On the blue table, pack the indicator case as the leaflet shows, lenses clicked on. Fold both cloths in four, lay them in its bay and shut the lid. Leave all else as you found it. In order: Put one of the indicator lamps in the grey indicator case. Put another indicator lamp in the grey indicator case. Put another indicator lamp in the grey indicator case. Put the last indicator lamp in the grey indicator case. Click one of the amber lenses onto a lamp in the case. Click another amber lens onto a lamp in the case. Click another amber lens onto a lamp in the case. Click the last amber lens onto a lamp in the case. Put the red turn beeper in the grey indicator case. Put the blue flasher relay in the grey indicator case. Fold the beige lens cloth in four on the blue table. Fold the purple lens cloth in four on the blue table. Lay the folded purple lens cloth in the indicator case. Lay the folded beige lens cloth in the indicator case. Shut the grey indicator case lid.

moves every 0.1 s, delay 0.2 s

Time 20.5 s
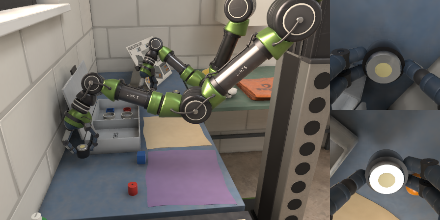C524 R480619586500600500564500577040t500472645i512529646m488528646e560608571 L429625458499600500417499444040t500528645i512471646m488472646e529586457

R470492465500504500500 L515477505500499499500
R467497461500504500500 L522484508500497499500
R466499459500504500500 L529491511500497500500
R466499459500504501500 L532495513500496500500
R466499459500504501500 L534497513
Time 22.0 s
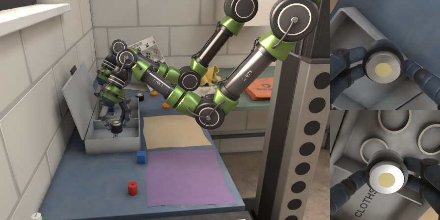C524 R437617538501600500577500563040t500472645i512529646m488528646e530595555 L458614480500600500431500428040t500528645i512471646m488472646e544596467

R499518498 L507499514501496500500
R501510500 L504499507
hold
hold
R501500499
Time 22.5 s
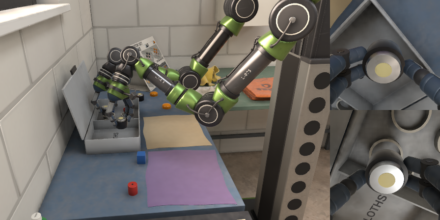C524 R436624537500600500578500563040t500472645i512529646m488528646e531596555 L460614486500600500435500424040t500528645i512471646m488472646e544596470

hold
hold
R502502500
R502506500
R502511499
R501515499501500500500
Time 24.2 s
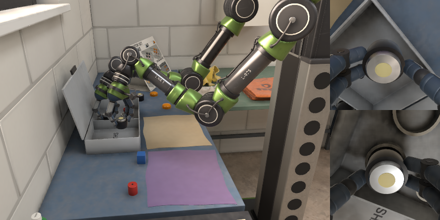C524 R436633536500600500578500563040t500472645i512529646m488528646e534597555 L460614486500600500435500424040t500528645i512471646m488472646e544596470

R501504499
R501504499
R501504499
R501504500
R501505500
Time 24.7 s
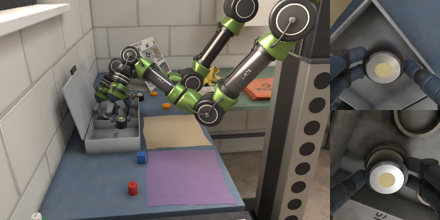C524 R436635536500600500578500563040t500472645i512529646m488528646e534597555 L460614486500600500435500424040t500528645i512471646m488472646e544596470

R501505500
R501504500
R501499500
hold
hold
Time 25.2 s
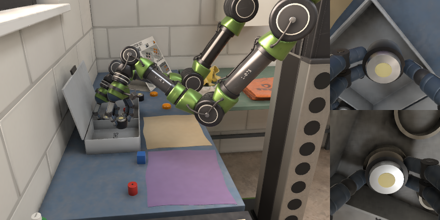C524 R436637536500600501578500563040t500472645i512529646m488528646e534598555 L461614486500600500435500424040t500528645i512471646m488472646e544596470

hold
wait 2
R501499499t500513497
Rt500506499i500494499m500494499
Rt500499500i500501500m500501500
Rt500499500i500502500m500502500
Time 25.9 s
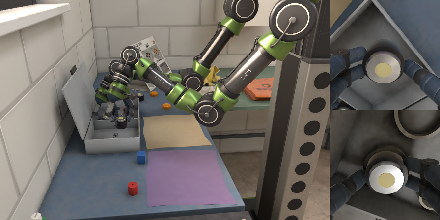C524 R436637536500600501578500563040t500471645i512529646m488528646e534598555 L460614486500600500435500424040t500528645i512471646m488472646e544596470

Rt500498500i500503500m500503500
Rt500497500i500504500m500504500
Ri500503500m500503500
Ri500502500
Rt500498500
Rm500501500
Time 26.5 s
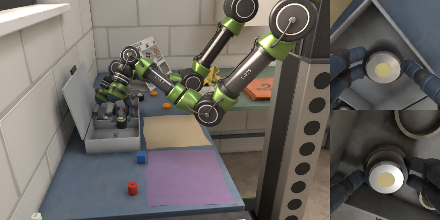C524 R436637536500600500578500563049t500467645i512533646m488533646e534598555 L460614486500600500435500424040t500528645i512471646m488472646e544596470

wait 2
R501490500
R501479500
R501465501500501500500
R503459503
R507463513500501500500
R512474524500502500500
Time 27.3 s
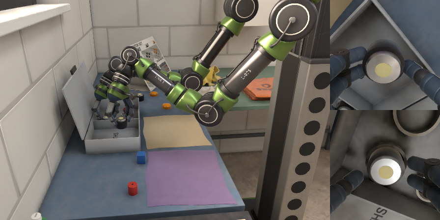C524 R436629536500600500578500563051t500466645i512534646m488533646e532596555 L460614486500600500435500424040t500528645i512471646m488472646e544596470

R518487536500503499500
R521494543500504499500 L501499501
R523498547500504500500 L501499508
R523499547500504500500 L500500516
R523499547500504500500 L499500528
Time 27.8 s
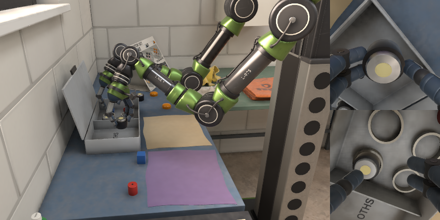C524 R441620548500600500580500560051t500466645i512534646m488533646e535598559 L460614486500600500435500424040t500528645i512471646m488472646e544596470

R522499547500504499500 L499501537
R522500547500505499500 L498501543
R522499547500504500500 L498501544
R523499547501504500500 L498501544
R523499547501504500500 L499501544
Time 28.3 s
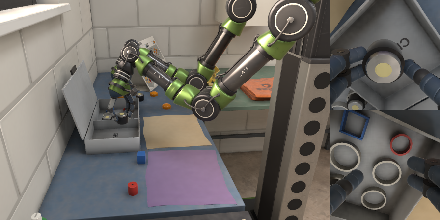C524 R451620569500600500584500555051t500466645i512534646m488533646e542602566 L460615498500600500435500424040t500528645i512471646m488472646e542593476

R522499547501504500500 L499501544
R522499547500505499500 L498501544
R519500548500505499500 L498501544
R517501549500506500500 L498501543
R516502549501506500500 L499503542
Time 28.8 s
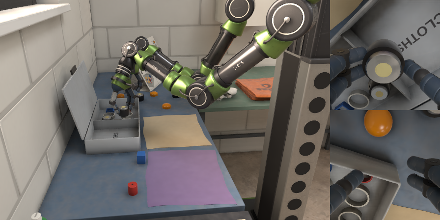C524 R460620590500600500587500549051t500466645i512534646m488533646e548604573 L458616518500600500435500424040t500528645i512471646m488472646e539586486

R514503546501506500500 L499505538
R511509536 L500511528
R508514524500503500500 L500516517
R505517512 L501517507
R503515504 L501514502
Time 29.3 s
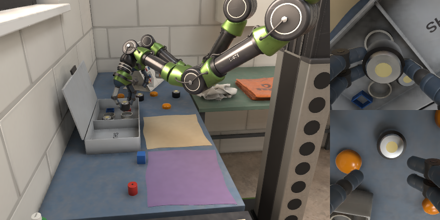C524 R467622611500600500591500542051t500466645i512534646m488533646e550604579 L457618536500600500435500424040t500528645i512471646m488472646e536576496

R501510500 L501509499
R501504499
hold
hold
hold
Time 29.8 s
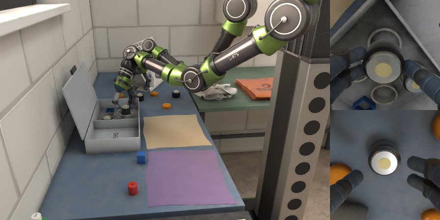C524 R468628614500600499592500540051t500466645i512534646m488533646e552604580 L457624539500600500435500424040t500528645i512471646m488472646e536576497

hold
hold
L501498498
Lm500513497
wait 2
R500502499t500495500i500504500m500505500 L501502499
R500507499 L501506499
R500513499i500504500 L501512499
R500517499501500500500 L501515499
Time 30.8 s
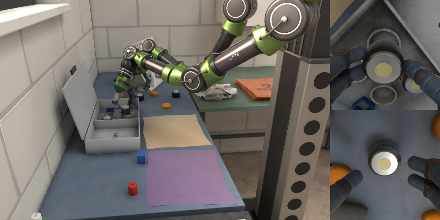C524 R467629614500600500591500540054t500464645i512535646m488535646e552604580 L457624538500600500435500424040t500528645i512471646m488472646e536576497

R500517499 L502515499500500500500
R500515499 L502514499
R500511499 L501510499
R501508499 L501507499
R501504499
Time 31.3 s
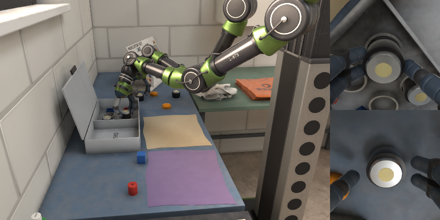C524 R467636614500600500591500540060t500461645i512538646m488538646e554605578 L457631538500600500435500424040t500528645i512471646m488472646e536576497

Lt500487498
hold
hold
hold
L501499499
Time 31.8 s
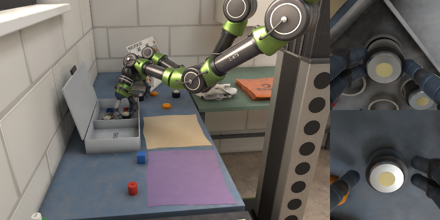C524 R467638614500600500591500540060t500461645i512538646m488538646e554605578 L457633538500600500435500424040t500529646i512472646m488472646e536576497

L501501499
L501503500
L501504500
L501504499
L502504499
L502505499
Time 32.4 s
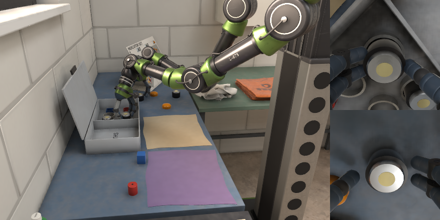C524 R467638614500600500591500540060t500461645i512538646m488538646e554605578 L457634538500600500435500424040t500529646i512472646m488472646e536576497

L502505499
L501504499
L501504499
L501504499
hold
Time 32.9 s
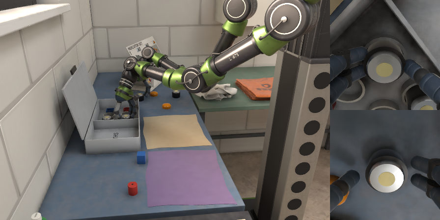C524 R467638614500600500591500540060t500461645i512538646m488538646e554605578 L457636538500600500435500424040t500529646i512472646m488472646e536576497

L501499499
hold
hold
hold
hold
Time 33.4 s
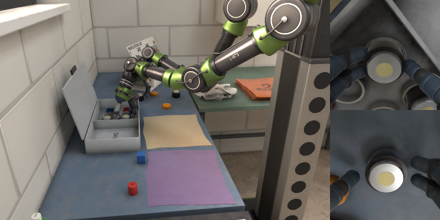C524 R467638614500600500591500540060t500461645i512538646m488538646e554605578 L457637538500600500435500424040t500529646i512472646m488472646e536576497

hold
Rt500504500i500496500m500496500 Lt500489497i500509498m500509498
Rt500505500i500495500m500495500 Lt500496499i500503499m500503499
Lt500501500i500499500m500499500
Rt500504500i500495500m500495500 Lt500502500i500498500m500498500
Rt500505500i500495500m500495500 Lt500503500i500497500m500497500
Ri500495500 Lt500504500i500496500m500496500
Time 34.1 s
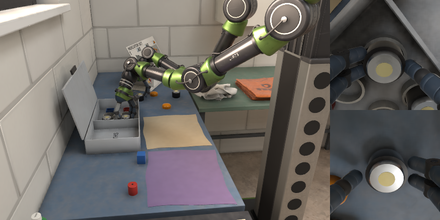C524 R467638614500600500591500540051t500465645i512534646m488534646e554605578 L457637538500600500435500424043t500530646i512470646m488471646e536576497

Rt500504500i500495500m500495500 Lt500504500i500496500m500496500
Rt500504500i500499500m500495500 Li500498500
Rt500499500i500501500
Rt500503500i500497500m500498500
Rt500509498i500492499m500494499
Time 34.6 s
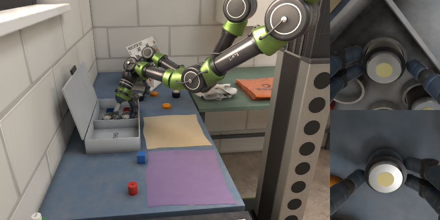C524 R467638614500600500591500540043t500469645i512530647m488529647e554605578 L457637538500600500435500424051t500535646i512466646m488467646e536576497

Rt500516496i500488497m500490497
Rm500489497
Rt500516496i500487497m500488497
Rt500515496
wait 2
R501493499 L501489499
R501486499 L501478498
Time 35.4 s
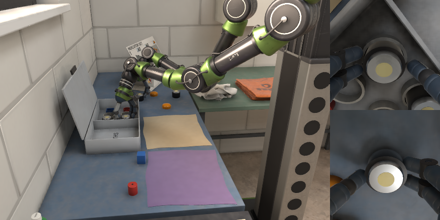C524 R467638614500600500591500540040t500471645i512528646m488528646e554605578 L457637538500600500435500424052t500535646i512466646m488466646e536576497

R501476499 L501464498
R501470499 L503457496
R501465500 L508460487
R501465499 L513471475
R500466498 L519484462
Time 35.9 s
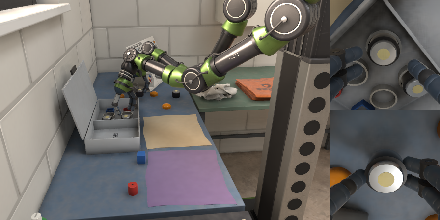C524 R467628614500600500591500540040t500471645i512528647m488528646e552604579 L458623537500600500435500424052t500535646i512466646m488466646e536577496

R499468495500499500500 L522492455
R496475490500498500500 L524497451
R493482484500498500500 L525498450
R489490477500497500500 L525498449
R486496472499496500500 L525498449
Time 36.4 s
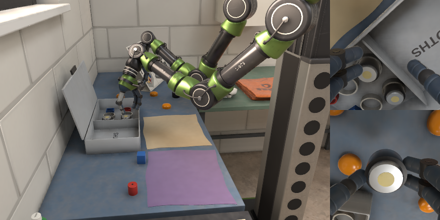C524 R465616612500600500591500542040t500471645i512528647m488528646e547602581 L467618518500600501435500424052t500535646i512466646m488466646e545591484

R485499470499496500500 L525498449
R485500470500496500500 L525499450
R485499470500496500500 L524498450
R485499470500496501500 L524498450
R485499470500497501500 L525498450
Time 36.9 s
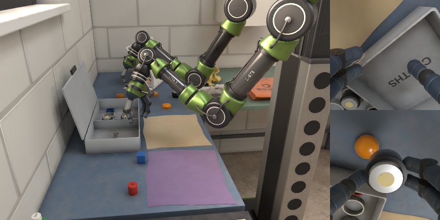C524 R459616600500600500588500547040t500471645i512528647m488528646e545601578 L476618498500600501435500424052t500535646i512466646m488466646e553600474

R485499469500497501500 L525498450
R484499469500496500500 L525498450
R485500469500496500500 L525498450
R485500470500496500500 L525499450
R485499470500496501500 L525499450
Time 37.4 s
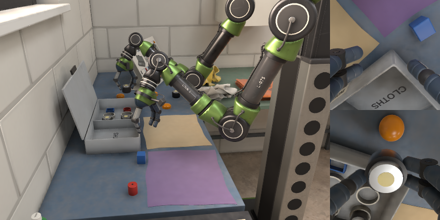C524 R452616587500600500586500552040t500471645i512528647m488528646e541600574 L487617476500600501435500424052t500535646i512466646m488466646e564607462

R484499470500496501500 L524498450
R485499470500496500500 L524498450499500500500
R485500469500497500500 L524498450
R485499469500497500500 L525498450
R485499470500496501500 L525498450499497500500
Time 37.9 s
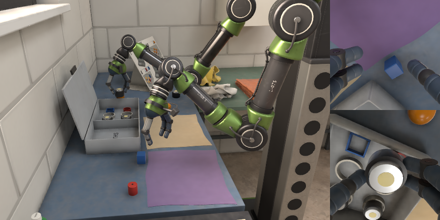C524 R444616573500600500582500557040t500471645i512528647m488528646e535598569 L498616452500600500435500424052t500535646i512466646m488466646e578611452

R485499470500496501500 L525499450499493500500
R485500471500496501500 L525499451499490500500
R486502472499496500500 L524500451499489500500
R489508477 L524500450499488500500
R491513483 L524500450500488500500
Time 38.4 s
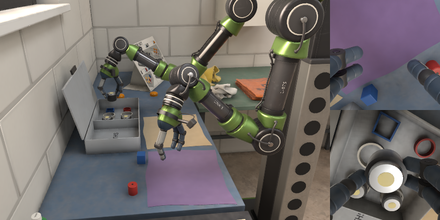C524 R437617560500600500579500562040t500471645i512528647m488528646e530595564 L509616430500600500442500418052t500535646i512466646m488466646e588612449

R496522491500499500500 L525499451500489500500
R499527496 L524499452499489500500
R501528498 L522499456499490500500
R501525500500500501500 L519499462499491499500
R501519500 L515499471499493499500
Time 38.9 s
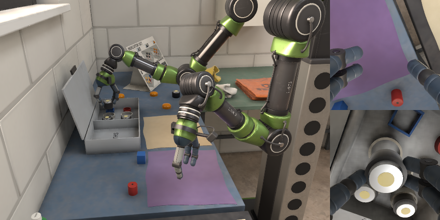C524 R434625555501600500578500563040t500471645i512528647m488528646e530595562 L518616410500600501456500410052t500535646i512466646m488466646e591612449

R501514500 L511500479499495500500
R501507500
hold
L502499499
L501499500
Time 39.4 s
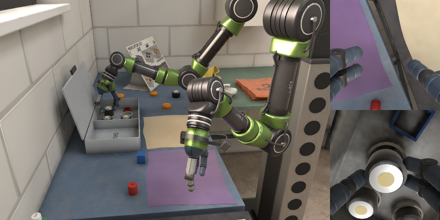C524 R434632555500600500578500563040t500471645i512528647m488528646e532596562 L523616400500600500464500407052t500535646i512466646m488466646e590612448

hold
hold
hold
R501499501 L501500501
hold
L501500501
R501499501
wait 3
R501500500
